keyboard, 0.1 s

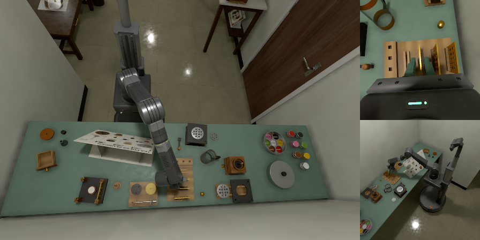R 167 1109 48, 54 84 2, 3 0 -100, 22. Base. Camera 2003, 13 92 37, 99 -14 0

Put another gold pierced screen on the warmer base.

> d1 f6 w1
